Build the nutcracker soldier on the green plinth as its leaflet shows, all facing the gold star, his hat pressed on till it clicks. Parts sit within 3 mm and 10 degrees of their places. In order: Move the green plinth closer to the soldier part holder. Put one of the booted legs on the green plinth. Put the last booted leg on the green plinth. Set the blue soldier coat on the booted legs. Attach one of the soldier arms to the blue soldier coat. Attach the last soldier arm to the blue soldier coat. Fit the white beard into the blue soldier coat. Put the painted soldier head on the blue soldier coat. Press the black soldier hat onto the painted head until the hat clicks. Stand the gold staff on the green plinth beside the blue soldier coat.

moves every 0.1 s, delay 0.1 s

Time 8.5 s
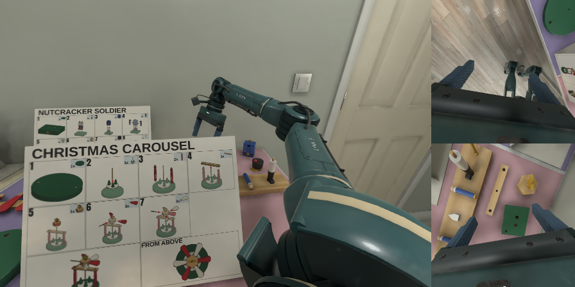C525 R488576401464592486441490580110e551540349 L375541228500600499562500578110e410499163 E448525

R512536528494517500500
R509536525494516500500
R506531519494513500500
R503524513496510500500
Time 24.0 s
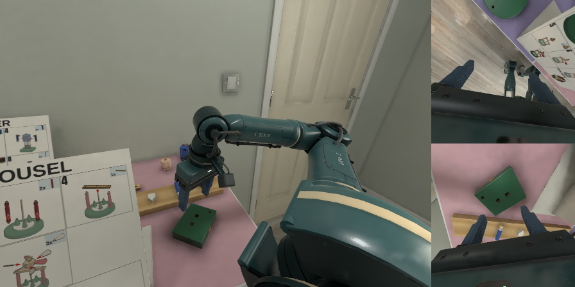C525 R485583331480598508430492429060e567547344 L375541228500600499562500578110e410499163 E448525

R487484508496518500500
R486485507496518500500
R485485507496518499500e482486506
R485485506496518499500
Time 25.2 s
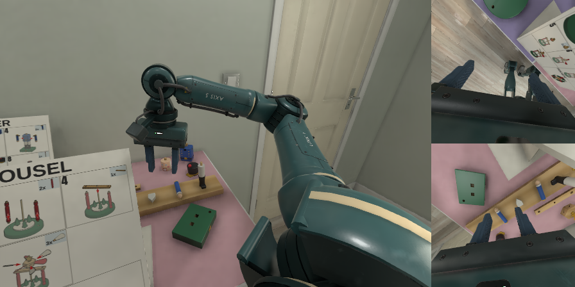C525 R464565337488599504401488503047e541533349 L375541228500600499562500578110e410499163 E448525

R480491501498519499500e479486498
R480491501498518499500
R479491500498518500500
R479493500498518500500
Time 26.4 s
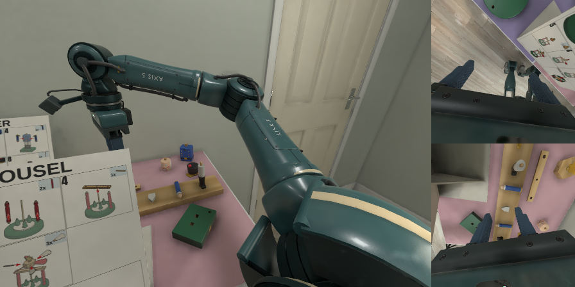C525 R437558337495600502435495576047e512523343 L375542228500600499562500578110e410499163 E448525

R478503498499518499500e479494490
R478504499499518500500
R479506499500518500500
R479509499499519499500
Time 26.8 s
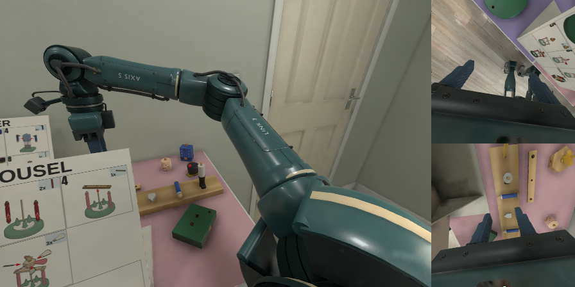C525 R427560336497600502458497591047e503521339 L375542228500600499562500578110e410499163 E448525

R480510499499519499500
R481511499499518500500
R482513499500518500500
R484515500500518499500
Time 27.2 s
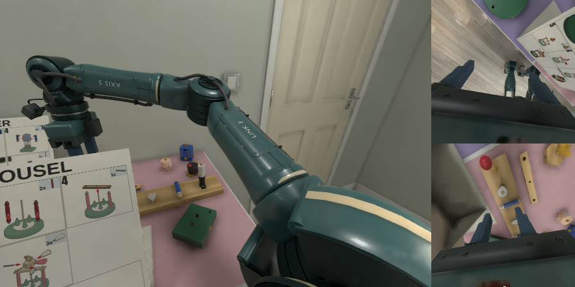C525 R419565336498600501485499599047e494523335 L375541228500600499562500578110e410499163 E448525

R486517500500518499500
R489516500500517500500
R492515500500514500500
R495512501499510500500
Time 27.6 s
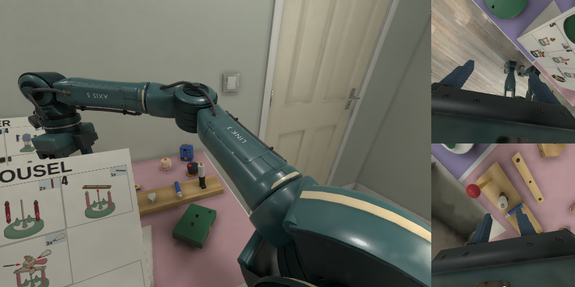C525 R414571335499600501509499600047e489526333 L375542228500600499562500578110e410499163 E448525

R497507500499506499500
R499502500500502500500
hold
hold
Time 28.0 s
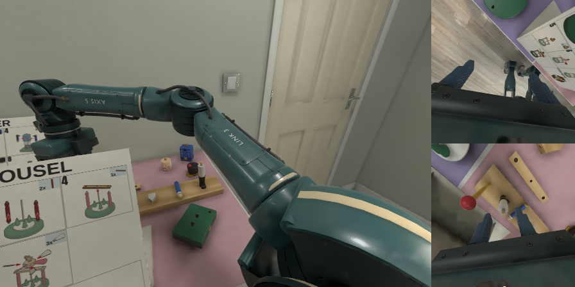C525 R414573336500600500515500599047e488527333 L375542228500600499562500578110e410499163 E448525

R501509500500501500500
R501518500500502500500
R501524500500502500500
R501524500
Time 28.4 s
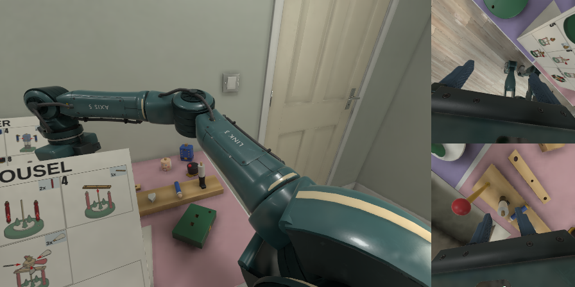C525 R414579336500600500517500599047e489529335 L375542228501600499562500578110e410499163 E448525

R501525499500501500500
R500524500500501500489
R500522500500500500500
R500517500
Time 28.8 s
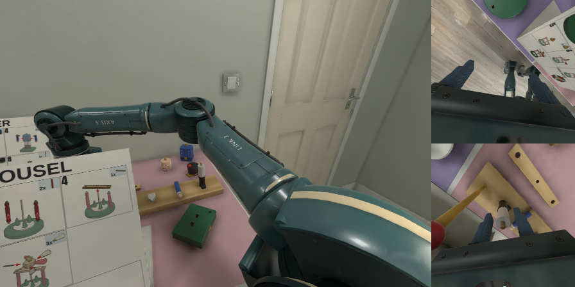C525 R414589336500600500518500598036e489534336 L375542228501600499562500578110e410499163 E448525

R500509500
hold
R500500500
R500500500500500500464
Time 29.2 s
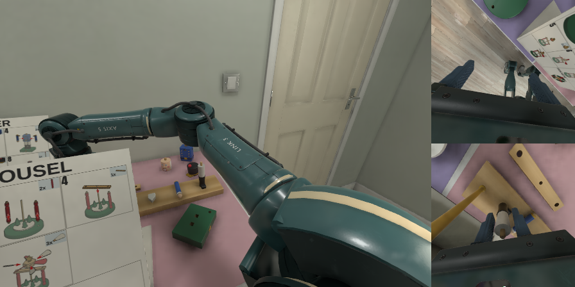C525 R414592336500600500517500598036e489535337 L375542228501600499562500578110e410499163 E448525

hold
hold
hold
hold
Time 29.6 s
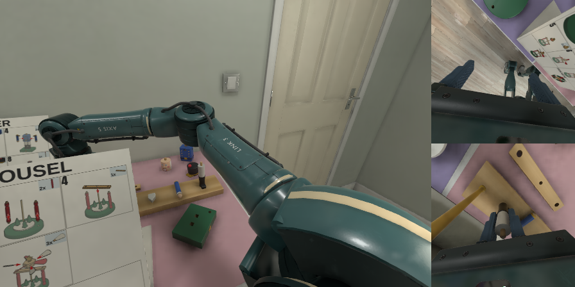C525 R414592336500600500518500598022e489535337 L375542228501600499562500578110e410499163 E448525

hold
R500490500
R501479502499501501500
R506472508496504503500
R514472514492507504500
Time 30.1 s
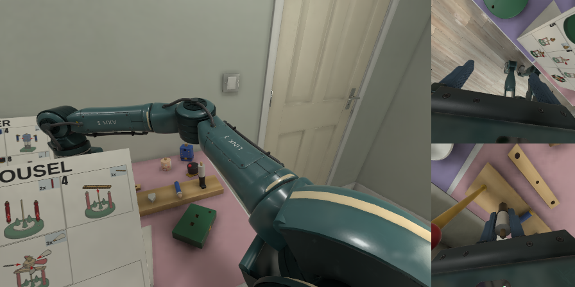C525 R415585337498600498520503598022e492532338 L375542228501600499562500578110e410499163 E448525

R524476519490510505500e532493516
R533482519490512504500e541495518
R541489517490512503500
R546494512491512503500
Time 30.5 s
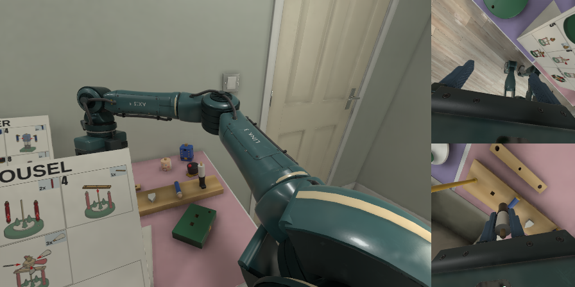C525 R428576345490598485535518592022e508530345 L375541228501600499562500578110e410499163 E448525

R549496505493512501500
R550496498495512499500
R550497492497512497500
R551497487499512496500
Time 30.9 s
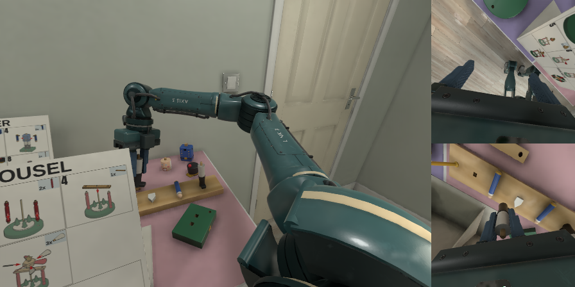C525 R449575345486597480551525583022e531533350 L375541228501600499562500578110e410499163 E448525

R549498482502511495500
R547498478504511493500e538499495
R545500475506512492500
R544502472508512491500
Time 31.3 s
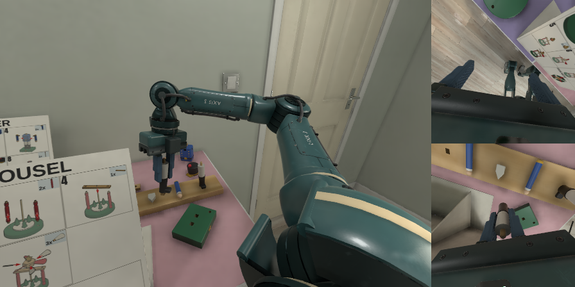C525 R470574336491599487566516573022e549534348 L375541228501600499562500578110e410499163 E448525

R538507473508511492500
R531511476508509493500
R520516483506506495500
R511518490503503497500
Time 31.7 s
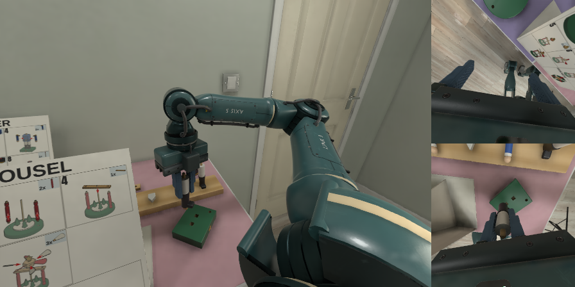C525 R483579327499600499576501565022e555536347 L375541228501600499562500578110e410499163 E448525

R505512495
hold
hold
hold
hold
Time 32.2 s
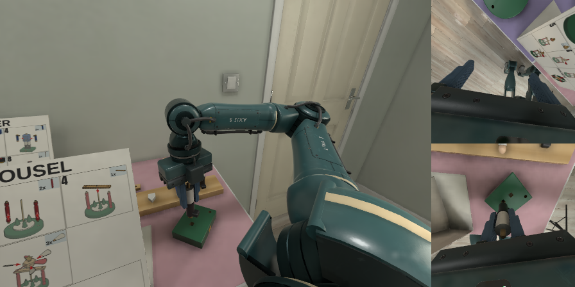C525 R484582325500600500577500564022e556537347 L375541228500600499562500578110e410499163 E448525

hold
R499501500
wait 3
R500501500500501500500
R500503500
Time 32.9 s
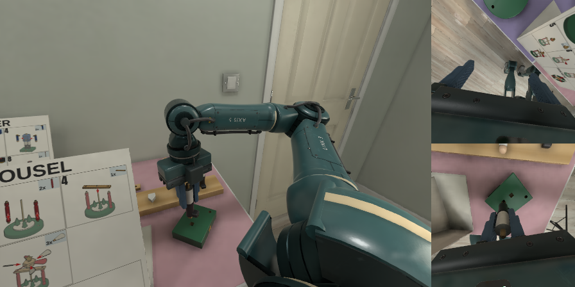C525 R484582325500600500577500564022e556537347 L375541228500600499562500578110e410499163 E448525

R500505500501501500500
R501506500
R501506499
R500506499500501500500
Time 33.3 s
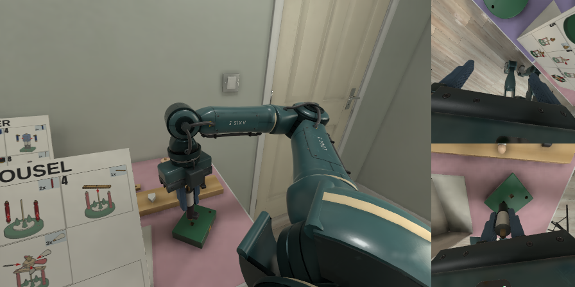C525 R484585325500600501577500563022e556537347 L375541228500600499562500578110e410499163 E448525

R500506500
R500505500500501500500
R501505500
R501506500500501500500
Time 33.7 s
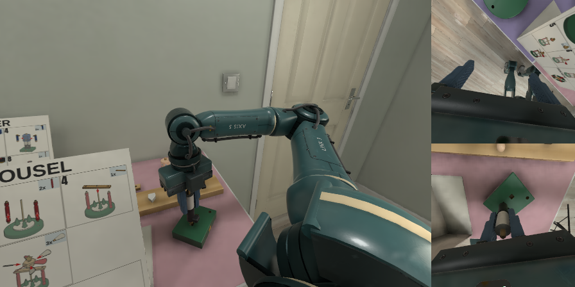C525 R484587325500600501578500562022e556538347 L375541228501600499562500578110e410499163 E448525

R500506500
R500506500
R500506500
R500506500
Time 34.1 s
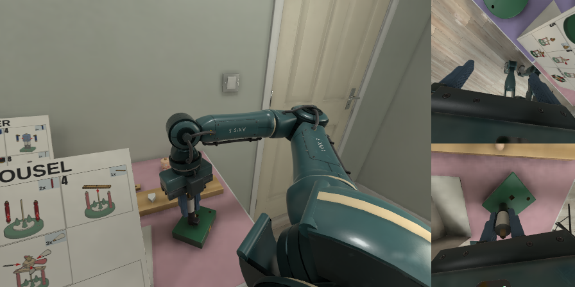C525 R484590325500600501579500562022e556539347 L375541228501600499562500578110e410499163 E448525

R500505500
R500505500
R500504500
hold
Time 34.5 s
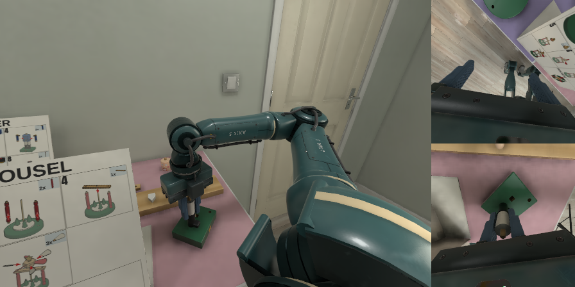C525 R484591325500600501579500562022e556540347 L375541228500600499562500578110e410499163 E448525

hold
R500500500
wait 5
R499500500500500500515
R499500500500500500514
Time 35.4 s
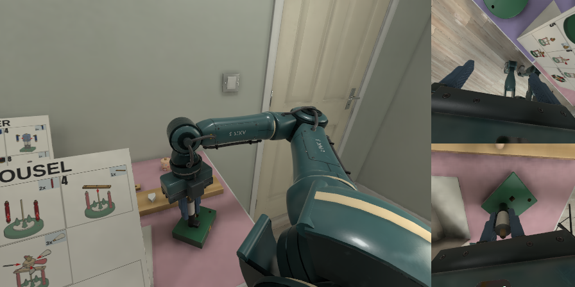C525 R484591325500600501579500562023e556540347 L375541228501600499562500578110e410499163 E448525

hold
hold
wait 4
R501500500
hold
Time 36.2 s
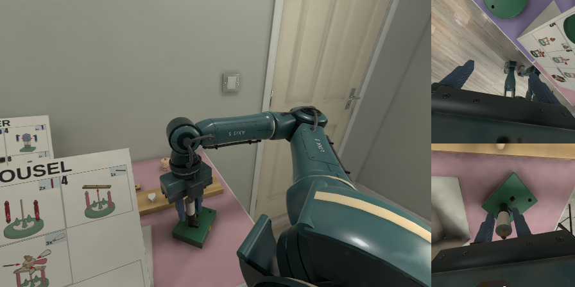C525 R484591325500600501579500562036e556540347 L375541228500600499562500578110e410499163 E448525

hold
hold
R500487500
R500473500
R500463501500502500500
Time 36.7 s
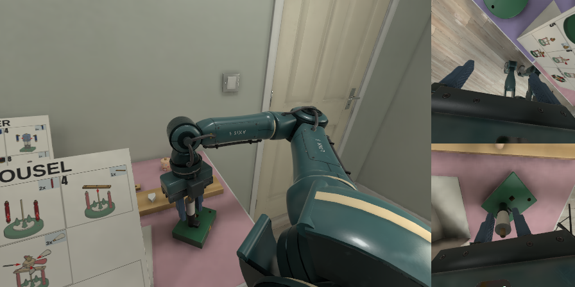C525 R484587325500600501579500562036e556538347 L375541228500600499562500578110e410499163 E448525

R500462503500505500510
R501469506500510500500
R501480510500514500500
R501488514499517500500
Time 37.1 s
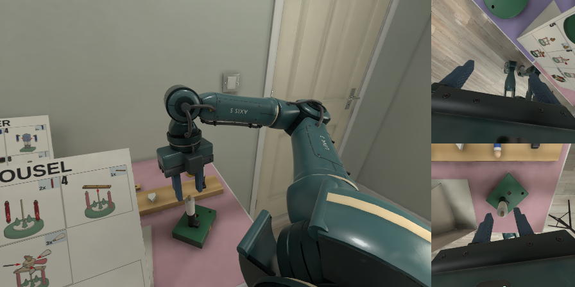C525 R485573327499600501585500553046e556535346 L375541228501600499562500578110e410499163 E448525

R502493516499518500500
R502497518500519499500
R502499519500519499500e504498498
R501500519500519500500e506499498
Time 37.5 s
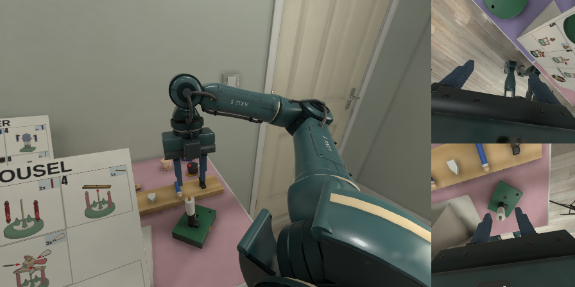C525 R485571334500600500596500528046e557535346 L375541228500600499562500578110e410499163 E448525

R501501519500519500500
R502502519500519500500
R501503520500519500500
R501503519500519500500
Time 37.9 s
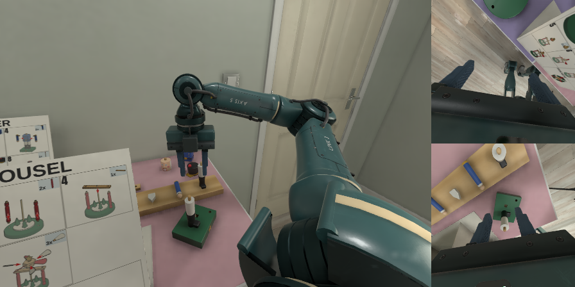C525 R486571342500600499600500500046e559536346 L375541228501600499562500578110e410499163 E448525

R501503519500519499500
R501503519501519499500
R501503520501519500500
R501502519500519500500
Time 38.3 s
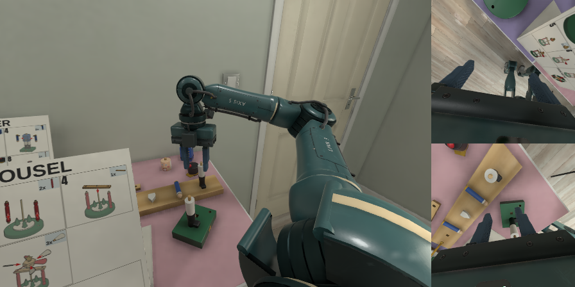C525 R486572350500600500596500472046e559537346 L375541228500600499562500578110e410499163 E448525

R501501519500519500500
R502499519501519500500
R502498519501519500500
R503499517500518499500
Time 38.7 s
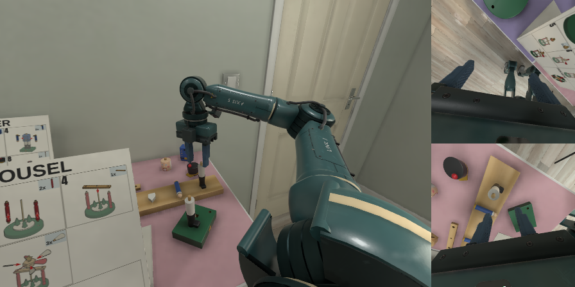C525 R487572359500600500584500446046e558537346 L375541228501600499562500578110e410499163 E448525

R503500515500517499500
R503502512501514500500
R502503509501511500500
R501502505500507500500
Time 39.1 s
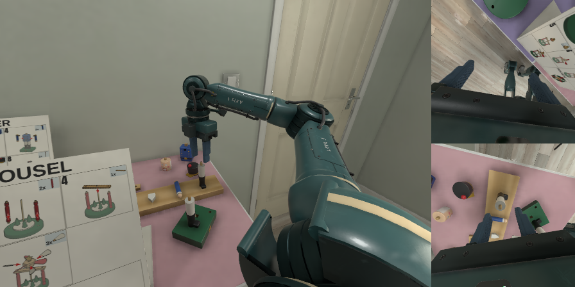C525 R488573364500600500570500428046e558538346 L375541228500600499562500578110e410499163 E448525

R500501502500502500500
hold
hold
R500509500
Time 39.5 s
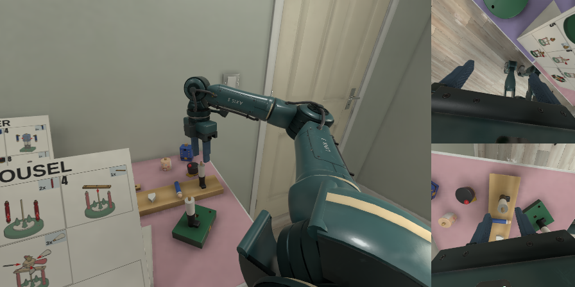C525 R488573365500600500567500426046e558538346 L375541228500600499562500578110e410499163 E448525

R500518500e504502499
R500523500
R500524500
R500526500
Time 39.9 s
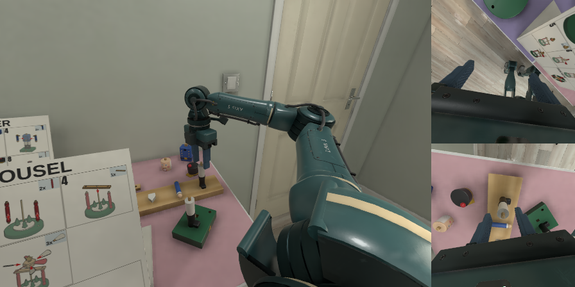C525 R488582365500600500567500426046e560540346 L375542228500600499562500578110e410499163 E448525

R500524500501500501490
R500520500
R500517500500500500500
R500509500
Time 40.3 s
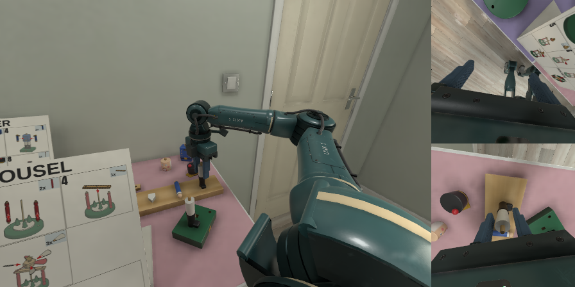C525 R488591365500600501567501426036e561543346 L375541228500600499562500578110e410499163 E448525

R500503500
hold
R500500500500500500464
hold
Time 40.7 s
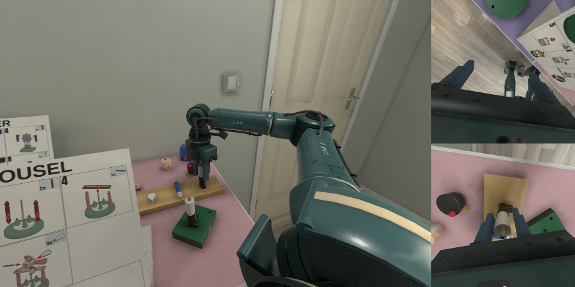C525 R488592365500600500567500426028e561543346 L375542228501600499562500578110e410499163 E448525

hold
hold
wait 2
R500489500
R500479499500498500500
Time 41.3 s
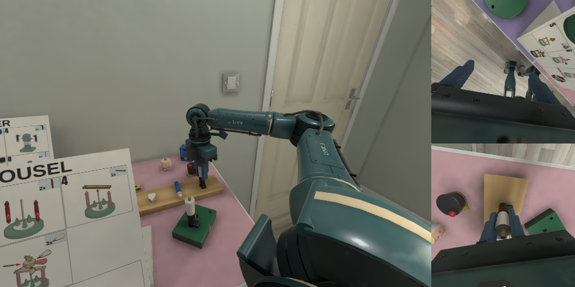C525 R488592365500600500567500426023e561542346 L375542228501600499562500578110e410499163 E448525

R500478494500492500500
R500483489500487500500
R500488484500484500500
R500492479499482500500
